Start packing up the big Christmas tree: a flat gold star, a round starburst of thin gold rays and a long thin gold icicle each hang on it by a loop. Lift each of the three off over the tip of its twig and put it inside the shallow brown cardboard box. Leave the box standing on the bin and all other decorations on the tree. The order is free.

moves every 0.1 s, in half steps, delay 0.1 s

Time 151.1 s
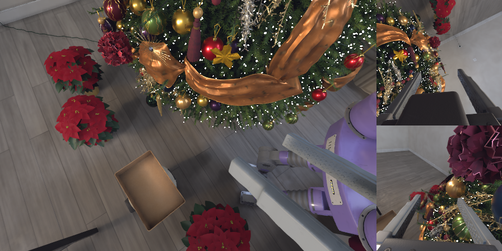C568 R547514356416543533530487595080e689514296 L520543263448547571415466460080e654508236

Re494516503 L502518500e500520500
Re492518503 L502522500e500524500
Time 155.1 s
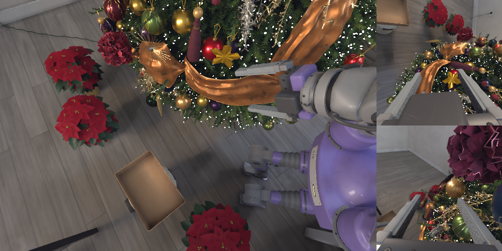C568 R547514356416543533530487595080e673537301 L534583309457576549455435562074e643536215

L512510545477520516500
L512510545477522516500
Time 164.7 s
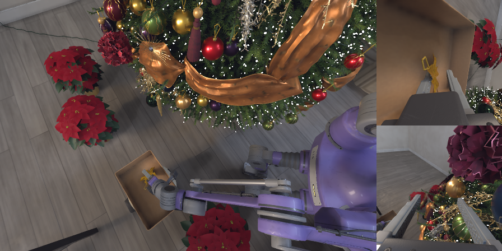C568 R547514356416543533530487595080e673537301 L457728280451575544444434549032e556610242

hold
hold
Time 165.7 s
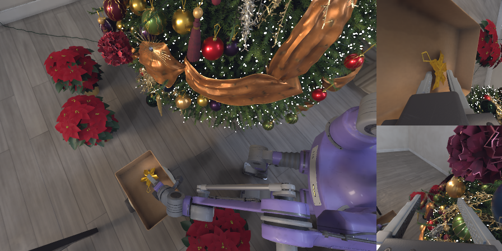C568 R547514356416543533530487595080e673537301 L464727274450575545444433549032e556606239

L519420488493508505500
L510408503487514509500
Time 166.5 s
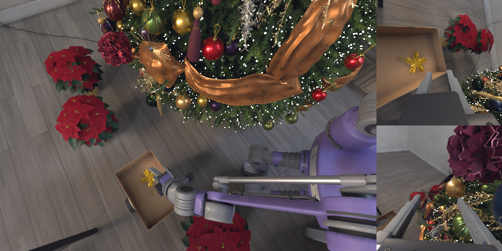C568 R547514356416543533530487595080e673537301 L470689278448574542469438572032e571572240

L508406549482522519500
L508408549482522519500
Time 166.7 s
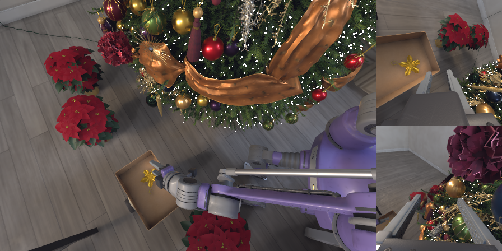C568 R547514356416543533530487594080e673537301 L471678283446574541481441579032e576565241

L510408551482522519500
L509410553482522519508
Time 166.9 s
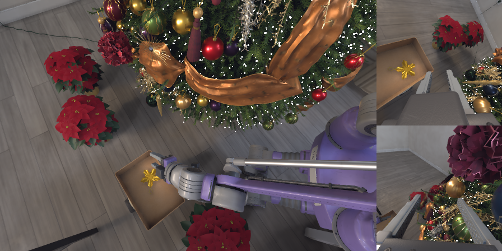C568 R547514356416543533530487594080e673537301 L472668288445573541491446584032e582559242

L509412555482522519500
L511412557482522517500
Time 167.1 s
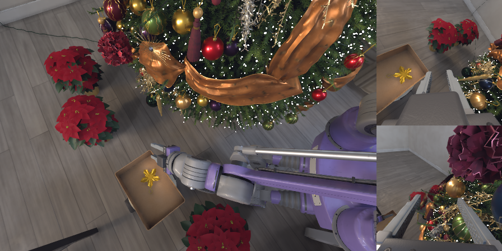C568 R547514356416543533530487594080e673537301 L473657294443572540502452588032e588555242

L511412559482522519500
L511414559482522519500
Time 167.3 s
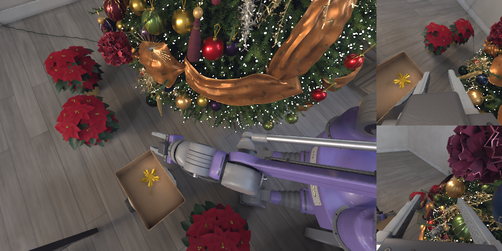C568 R547514356416543533530487594080e673537301 L474647300442571540513459590040e592551243

L513416561482522519500
L512418565482522519500
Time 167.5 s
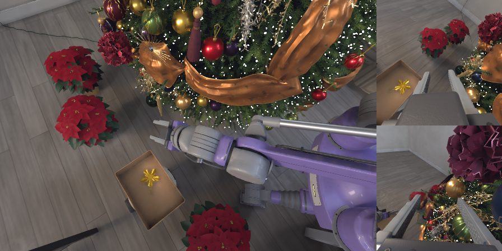C568 R547514356416543533530487595080e673537301 L475638307441570540523467592040e596549243

L512418567482524519500
L514420567482524517500
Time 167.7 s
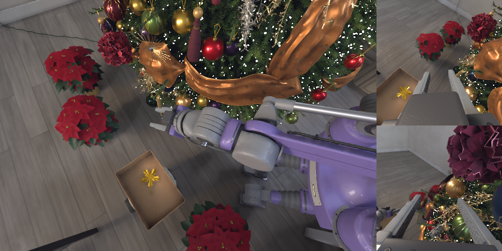C568 R547514356416543533530487594080e673537301 L477628314440569540533476591040e599547243

L516422570482522519500
L516424572482520519500
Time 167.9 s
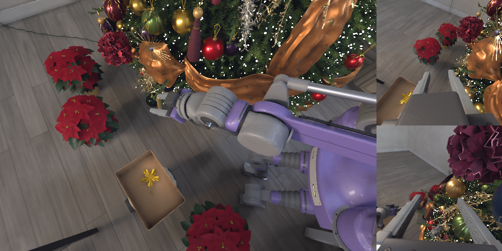C568 R547514356416543533530487595080e673537301 L478619322439568541543485589040e601546244

L517428576487516513500
L519434578491512509500
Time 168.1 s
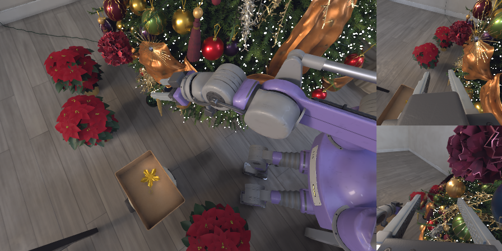C568 R547514356416543533530487594080e673537301 L480611330438567541551494586040e602546245

L521442580
L521450580500502502500
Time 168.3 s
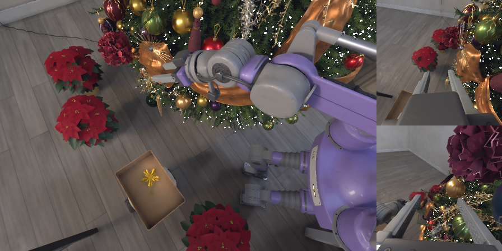C568 R547514356416543533530487594080e673537301 L482603338437566541555500584040e602547248

L520468568
L516486550
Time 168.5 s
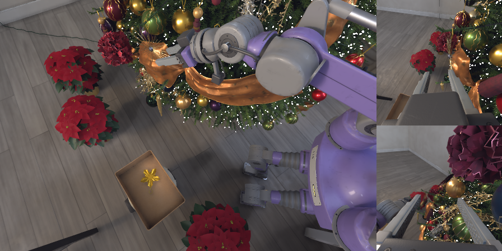C568 R547514356416543533530487594080e673537301 L485597347437566541555500583040e601548252

L508496527
hold
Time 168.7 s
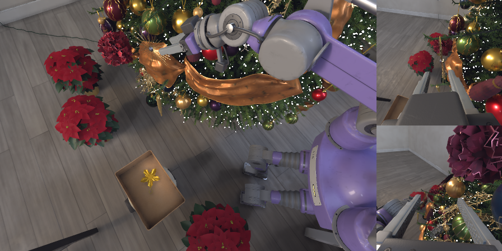C568 R547514356416543533530487595080e673537301 L487596353437566541555500583040e600550255

hold
hold
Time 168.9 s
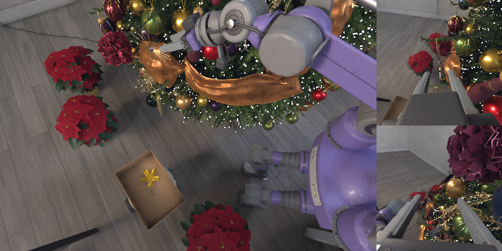C568 R547514356416543533530487595080e673537301 L487596354437566542555500583040e600550255

L487514509
L472530518
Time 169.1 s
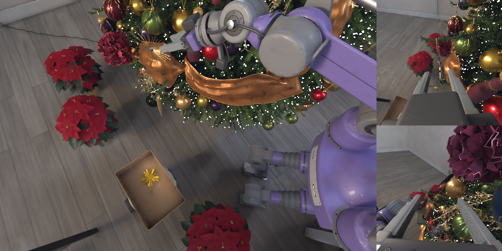C568 R547514356416543533530487595080e673537301 L487596354437566542555500583040e600550255

L460544527
L453550532502502500500
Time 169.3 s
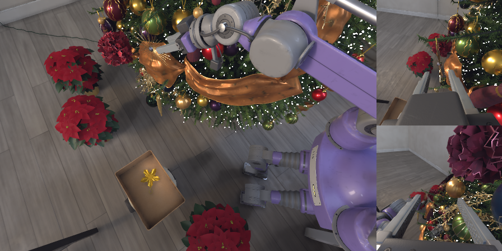C568 R547514356416543533530487595080e673537301 L483600357437566542555500583040e598553257

L453548530
L458544526500500500500
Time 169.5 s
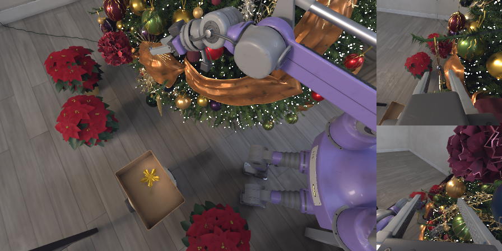C568 R547514356416543533530487595080e673537301 L478606361438565543556499583040e593558262

L466534523
L474526518
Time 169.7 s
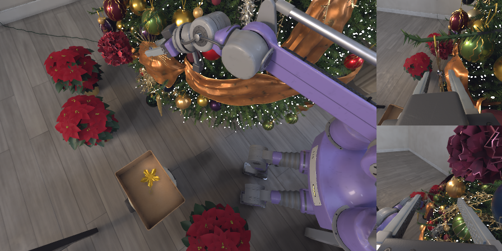C568 R547514356416543533530487595080e673537301 L473610363438566542556500583040e589563265

L487514509
hold
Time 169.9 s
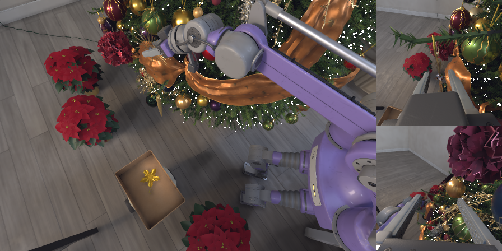C568 R547514356416543533530487595080e673537301 L471613365438566542556500583040e586568268

L500500500
L500500500500500500467
hold
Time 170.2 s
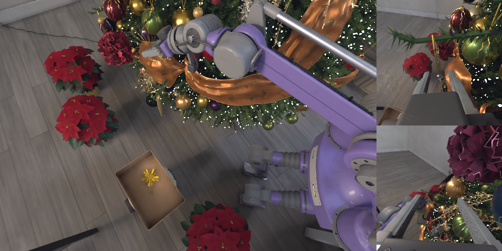C568 R547514356416543533530487595080e673537301 L471613365438565543556500583040e586568268

hold
hold
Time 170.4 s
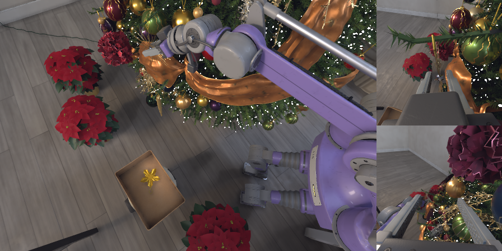C568 R547514356416543533530487595080e673537301 L470613365438566543556500583024e586568268

hold
hold
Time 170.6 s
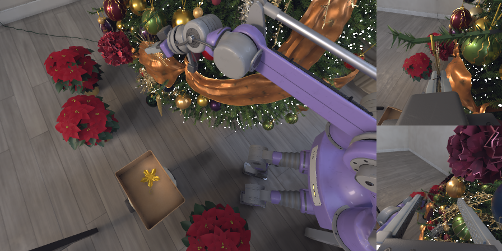C568 R547514356416543533530487595080e673537301 L471613365438566543556500583006e586568268

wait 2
L498494496
L495488492
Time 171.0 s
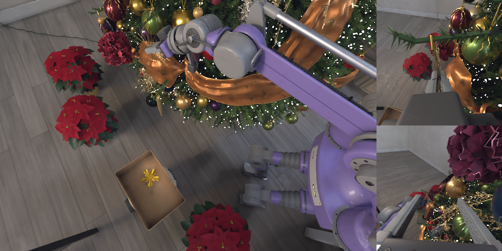C568 R547514356416543533530487595080e673537301 L471613365438566543556500583006e586568268

L489488485
L486492481
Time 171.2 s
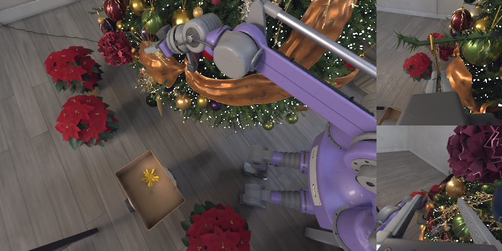C568 R547514356416543533530487595080e673537301 L470612364438566543556500583006e586568268

L484492478
L482488474
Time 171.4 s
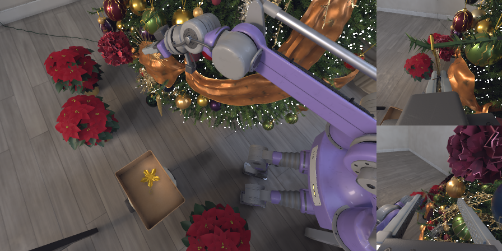C568 R547514356416543533530487595080e673537301 L468611362438566542556500583006e586568267

L481486468
L477488464
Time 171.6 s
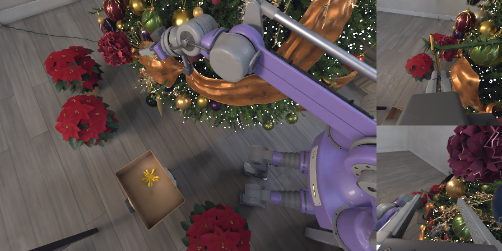C568 R547514356416543533530487595080e673537301 L467609359438566543556500583006e585568266

L475494464
L477498466
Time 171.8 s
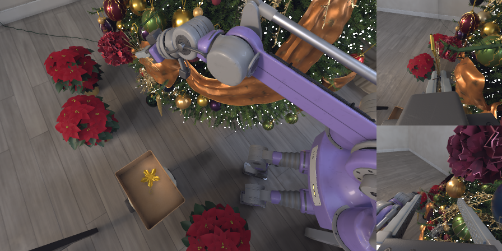C568 R547514356416543533530487595080e673537301 L464608355438566543556500583006e584567264

L486498479
hold
